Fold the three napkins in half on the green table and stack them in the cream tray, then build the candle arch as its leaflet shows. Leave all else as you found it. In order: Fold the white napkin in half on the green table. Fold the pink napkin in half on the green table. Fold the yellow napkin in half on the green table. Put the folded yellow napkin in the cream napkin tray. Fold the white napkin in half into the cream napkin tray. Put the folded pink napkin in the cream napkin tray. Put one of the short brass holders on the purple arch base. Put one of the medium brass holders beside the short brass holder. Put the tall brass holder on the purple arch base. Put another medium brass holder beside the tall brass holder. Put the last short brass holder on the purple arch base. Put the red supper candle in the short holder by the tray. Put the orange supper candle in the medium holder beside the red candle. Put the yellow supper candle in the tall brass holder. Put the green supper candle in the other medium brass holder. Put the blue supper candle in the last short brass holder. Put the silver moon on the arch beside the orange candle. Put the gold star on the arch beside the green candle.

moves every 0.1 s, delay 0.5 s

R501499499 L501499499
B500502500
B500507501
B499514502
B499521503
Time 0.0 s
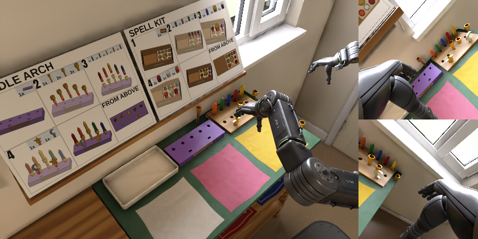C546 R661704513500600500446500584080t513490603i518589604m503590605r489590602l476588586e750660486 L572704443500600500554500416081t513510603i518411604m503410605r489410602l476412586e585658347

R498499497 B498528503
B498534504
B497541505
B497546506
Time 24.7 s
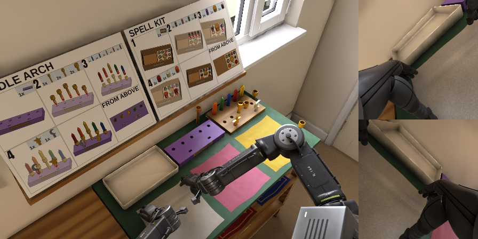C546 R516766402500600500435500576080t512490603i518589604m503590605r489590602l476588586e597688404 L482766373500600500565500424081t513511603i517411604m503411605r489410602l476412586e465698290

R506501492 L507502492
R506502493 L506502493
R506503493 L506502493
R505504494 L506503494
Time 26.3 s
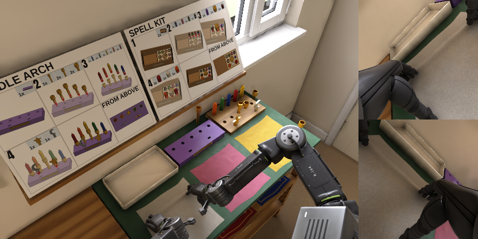C546 R522769395500600500435500576080t512490603i518589604m503590605r489590602l476588586e599690405 L488769366500600500565500424081t513511603i517411604m503411605r489410602l476412586e464700287

R500502499 L501502499
R501503500 L501503500
R501503500 L501503500
R501503500 L501503500
R501503499 L501503499
R501503499 L501503499
R501503499 L500504499
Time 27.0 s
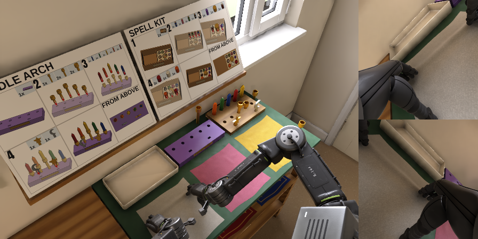C546 R521770395500600500435500576080t512490603i518589604m503590605r489590602l476588586e598690405 L488770366500600500565500424081t513511603i517411604m503411605r489410602l476412586e464700287

R500504500m501499501 L500503499
R500504500 Lm500500501
Rt500502501i500498501m501496501r500498500l500498501 Li500501500m500501501r500501500
Rt500501500m501497501r500499500l500499501 Lt500497501i500502501m500503501r500505500l500503502
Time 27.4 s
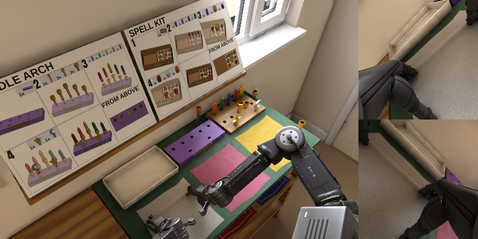C546 R522771395500600500435500576080t512490603i518589604m503590605r489590602l476588586e598691405 L488771366500600500565500424081t513511603i517411604m503411605r489410602l476412586e464701288

R501502499t500502501i500498501m501496501r500498500 Lt500491503i500505502m500505501r500507500l500505503
R501502499t500503501m501495501 Lt500484503i500508502m500507501
R501503499t500505502i500498501m501494502r500498500l500499501 Lt500483503i500508502m500508501r500503500
Rm501493502 Lt500484503i500507502m500509501r500503500l501502501
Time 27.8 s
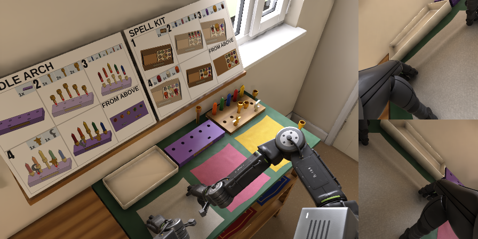C546 R522771395499600501435499576080t512489603i518589604m503590605r489590602l476588586e598692405 L488771366499600501565501424081t513510603i517411604m503410605r489410602l476412586e464701288

Rt500507502i500497501m501494502r500497500l500498501 Lt500490502i500504501r500503500l501502501
R501503499t500519503i500490502m500491501r500495500l500496502 Lt500496501i500501500m500503500
Rt501532503i500484503m500488501 L500503499t500499500i500499500m500501500
Rt502539500i499480502m500485500r500496500l500497501 Lt500496501i500501500m500502500
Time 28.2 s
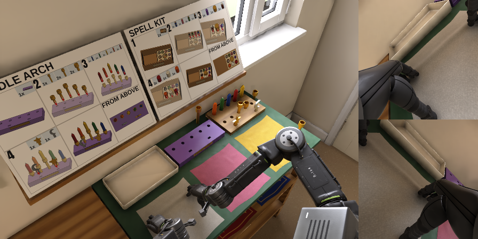C546 R521771395499600501435499576080t512490603i518587605m503590605r489587602l476586587e598692405 L488771366499600500565501424075t513503605i517417606m503414605r489417602l476417589e464701288

R500503500t502531500i500485501r500497500l500497501
Rt502522499i500490499r500496500l500497501 Lt500488501i500506501m500504500
R500504501t502509499i500497499m500499500r500496500l501496502 Lt500482501i500509501m500506500r500501500l500501500
R500503501t501504499i500500499m500501500r500498500 L500503500500499500500t501474500i500513502m500508500
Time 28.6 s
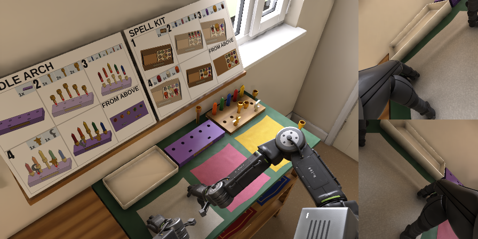C546 R522771395499600501435499576076t512496605i518582606m503588605r489583602l476583588e598692405 L488771366500600500565500424070t513501606i517419607m503417605r489420602l477419589e464701288

Rt501496499i500506499m500503500r500501500l501500500 L499502500t501476499i500511501r500502500l500501501
Rt501488498i500510499m500506500r500504500l500504498 Lt502476498i500511500m500505500r500502500l500501501
Rt501486498i500511499r500504500 Lt502483497i500507499r500503500l500502501
Rt501485498i500508499 Lt501491498i500503499m500501500r500503500l500503501
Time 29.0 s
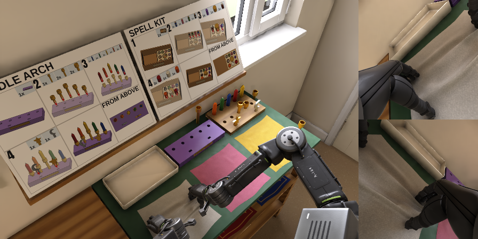C546 R522770394500600500435500576047t512513607i517570607m503575605r489578602l476579590e598691405 L488771366500600500565500424067t512498606i517419606m503419605r489420602l477419590e464701288

Rt501486498m500503500 L500502499t501499499i500500499r500504500l500504501
Rt500495499i500501499 Lt501494497i500510498m500512499r500509500l500508501
R501502499t500502500i500498500m500502501r500499500 Lt500497498i500509498m500511499r500512500l499510501
Lt500500499i500505499m500506500r500508501l499506501
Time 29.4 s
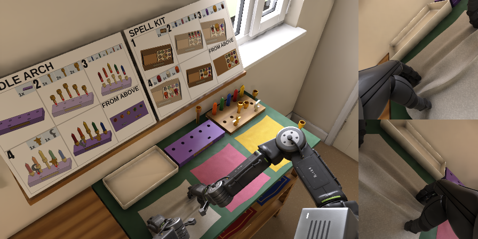C546 R521771395500600500435500576059t512507605i517578606m503579605r489580602l478578590e598691405 L488770366500600500565500424043t512484606i518430607m503427605r489423602l477421590e464701288

R501502499m501502501 Lt499512501i500494500m500493501r500496501l500497500
Lt499520501i500486501m500485501r500487500l500489498
Lt500520500i500485500m500485500r500486499l501488497
R500503500l499502499 L500501500t500518499i500488499m500486499
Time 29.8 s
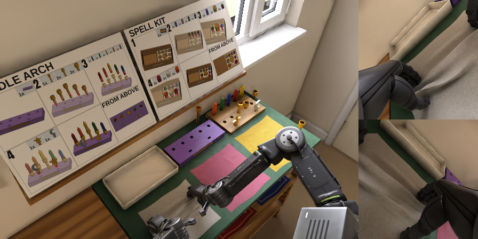C546 R521771395500600500435500576073t513495604i517581605m503579605r489581602l478579590e598691405 L488771366500600500565500424033t513479604i518434606m503433605r489430602l477429592e464701288

Lt500510499i500495499m500489499r500496500
Rm501502500 Lt500502500i500499500m500492500
Rt500502501i500499500m501502501r500499500l499502499 L500501500t500497500i500502500m500497500r500501500l500498499
L500502500t500493501i500504501m500502501r500506500l500503501
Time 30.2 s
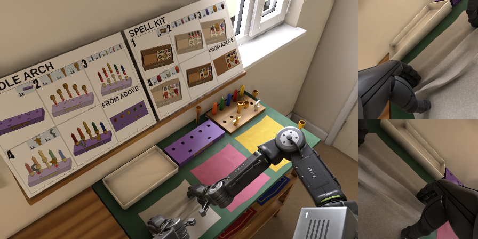C546 R522771395500600501435499576069t513498604i517580605m503580605r489580602l477579590e598692405 L488771365500600500565500424057t512495605i518423606m503426605r489423602l476423591e464701288

Lt501488501i500506501m500505501l500505502
Rt499502500l500503499 Lt501483501i500508501m500507501r500505500l500505502
Rt500505500i500498500m500499500r500495500l500499501 L500503500t501488500i500505500r500502500
Rt500512501i500494501m500497500r500494500l500498501 Lt500493500i500502500m500505500l500502501
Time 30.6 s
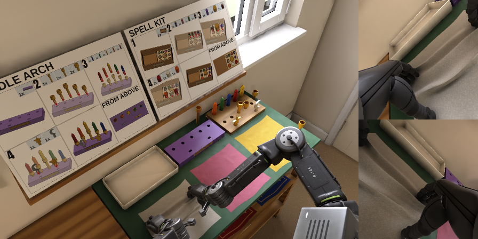C546 R521771395500600501435499576069t513498604i517580605m503579605r489580602l477578591e598692405 L488771366500600500565500424072t512503604i518419605m503417605r489419602l477419589e464701288

Rt500517501i500491501m500494500l500496501 L500503500t500497500r500502500l500502501
Rt501518500i500492500r500497500 Lt500498500r500501500l500501500
Rt501515500 Lt501500500i500499500r500499500l500499500
Rt502523497i500490499m500493499r500498500l500499500 Lt500503500i500498499m500501500r500496500l500496499
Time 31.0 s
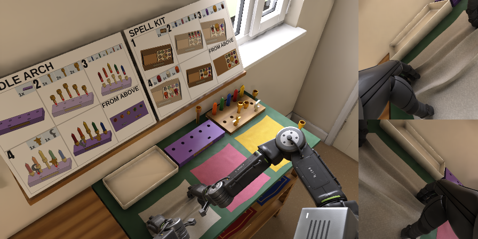C546 R522771395500600501435499576067t513499605i517579605m504579605r489579602l477578590e598692405 L488771366500600500565500424060t513495605i518425606m503420605r489426602l477424591e464701288

R501503500t501517498r500496500l500498500 Li500499499m500502500r500497500l500496499
Rt501513499i500495500m500496500r500498500l500498500 Lm500503500l500498499
R501502500t500499500i500502500m500502501r500501500l500501500 L501502499
Rt500489500i500507500m500505501r500505500l500504500
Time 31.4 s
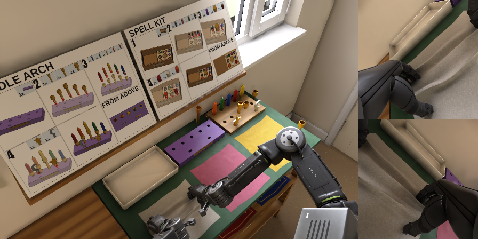C546 R521771395500600500435500576054t512507605i517571606m503576605r489573602l477574592e598691405 L488771366500600500565500424058t512495605i518426606m503422605r489427602l477427592e464701288

Rt500486500i500508500m500505500r500505500l500503500 Lt500503499
Rt500485500i500508500m500506500 Lm501503500
R501502499t500486500i500506500m500506501l500501500 L501503499m501504501l499497499
Rt500487499
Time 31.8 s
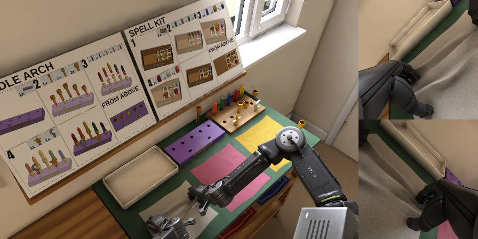C546 R521771395500600500435500576039t513517604i517567605m503570605r489570602l477572592e598691405 L488771366500600500565500424059t512496605i518425605m503423605r489424602l477424591e464701288

Ri501501500r500499500 Lt500501500i500501500m500505501r500501500l499498500
Rt500501500i500499500m500500501r500497500l500498500 Lt500499501
Rt500521500i500491500m500495499r500495500l500496500 L501502499t500498501m500506501
Rt500505501i500498500m500499500r500501500l500501500
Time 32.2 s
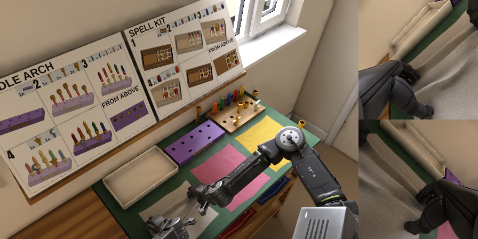C546 R521771395500600500435500576053t513509605i517575605m503574605r489575602l477576591e598691405 L488771366500600500565500424060t512497604i518425605m503423605r489424602l478426592e464701288

Rt500509500i500496500m500496500r500498500l500500499 L501503498t501497500i500502500m500503500r500503500l500502500
Rt501521498i500489500m500493500r500495500l499498499 Lt501491500i500506500r500506500l500505500
Rt501522498 Lt501483499i500510500m500505499
Rt501515498i500492499m500493499r500494500l500495499 Lt501480499i500510500m500507500l500503500
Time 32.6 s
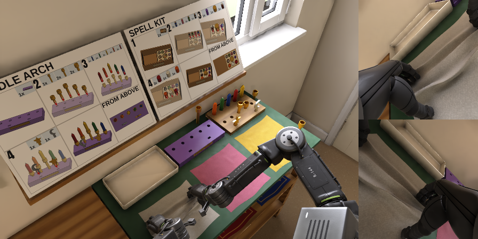C546 R522771395500600501435499576063t513500604i518576605m503575605r489574602l477574592e598692405 L488771366499600501565501424061t512498604i518425605m503423605r489425602l477424591e464701288

Ri500492499m500493500r500492500l500494500 Lt501485499i500505500r500503500l500503500
R501503499t500498500i500494499m500496500r500494500 Lt501489499i500501500r500502500l500501501
Rt499491501i499500500m500503500r500502501l500502501 L500503500t500499500i500496500m500502500r500498500l501500501
Rt499484501i500505500m500509500r500510500l500507500 Lt500507500i500492500m500500501r500495500l500496500
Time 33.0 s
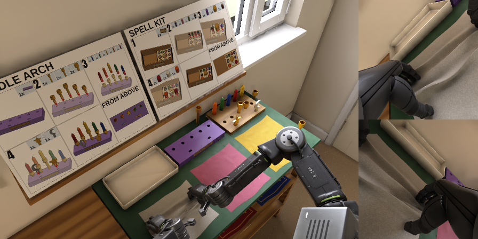C546 R522771395500600500435500576043t513514605i518569606m503569605r489569602l477570593e598691405 L488771366499600501565501424057t512496605i518430605m503423605r489429602l477428591e464701288

Rt499484501i500507500m500510501r500511500l501508499 L500502499t500509500i500491500r500495500l500495499
Rt500484501i500507500m500508501 Lt500510500m500499500
Rt500486500i500507500l500503500 L501502499t500509500l500498500
Rt500486500m500506500
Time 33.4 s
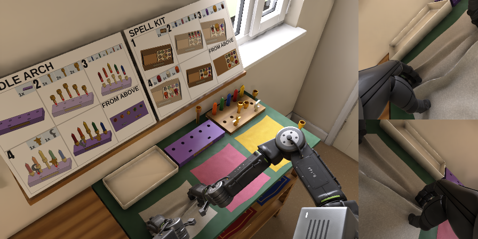C546 R521771395499600500435499576029t513523603i518566605m503563605r489562602l477564592e598692405 L488771366500600500565500424042t513486604i518436605m503427605r489432602l477430592e464701287

Rt500487499i500500501l500501500 Lt500506500
Rt500490499i500499500l500501500 L501502499
Rt500492500m500503501 Lt500504500i500501500m500500501r500501500
Rt500507501i500497500m500499501r500496500l500497500
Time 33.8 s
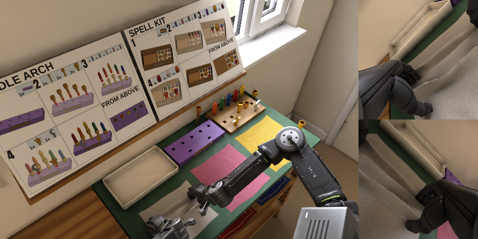C546 R521771395500600500435500576047t513512604i517573605m503571605r489573602l478573592e598692405 L488771366500600500565501424053t513493604i518427605m503427605r489427602l477425591e464701288

Rt501527499i500489500m500494500l500496500
Rt500503500i500498500m500499500r500500499l500501500 Lt500499500i500502500r500502500l500502500
Rt500504500i500497500m500498500r500501500l500501500 Lt501490500i500505500m500502500r500506500l500507500
Rt501518498i500489499m500493500r500495500l500495500 Lt501482499i500509500m500505500
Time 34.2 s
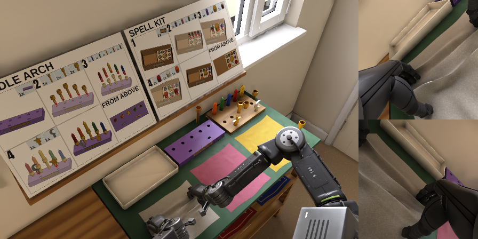C546 R521771395500600500435499576063t513498604i517575605m503574605r489573602l477575592e598692405 L488771366500600500565500424055t512495604i518427605m503427605r489427602l477425592e464701288

Rt502527496i500485498m500491499r500492500l500492500 L500503499t501479498i500510499m500506499
Rt501520498i500489499m500493500r500492500l500494499 Lt501481497i500508499m500508499r500503500l500503500
Rt501510498i500494499m500493499r500491500l499494500 L500503500t501488499m500507500r500506500l500505500
Rt500499500i500500501m500496500r500495500l500496500 L499502501t501493499i500501500r500504500l500504500
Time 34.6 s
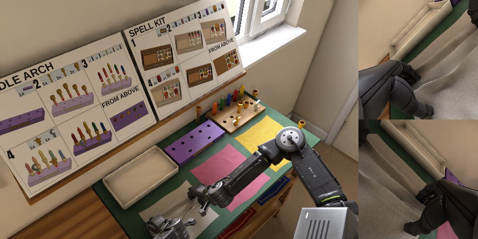C546 R522771395500600500435500576051t512507605i517570605m503571605r489571602l477573592e598692405 L488771366499600500565501424056t512496604i518429605m503427605r489429602l477427592e464701288

Rt499491501i500506501m500501501r500502500l500502500 Lt500504501i500496501m500500501r500499500l500498500
Rt499484502i500512501m500506501r500509500l500508500 Lt500510501i500491501m500496501r500493500l501495500
Rt499485502i500514501m500507501r500510500l500509500 Lt500512501i500491501r500493500l501495500
Rt500486501i500513501m500507501 L501502499t499513501i500491501m500495501l500496500
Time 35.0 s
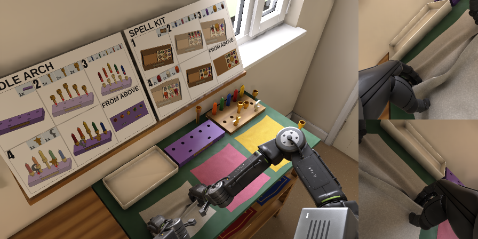C546 R522771395500600500435500576021t514527602i517557604m503564604r489563602l477565592e598692405 L488771365500600500565500424033t513482603i518439604m503433604r489434602l477433592e464701287

Rt500487501i500510501m500506501 Lt499512501i500492501m500495501l500497500
Rt500487500i501507500 Lt500511500i500493500
Rt500489500i501507500m500504501 Lt500509500i500493500m500496501l500499500
Rt500491500 Lm500496500
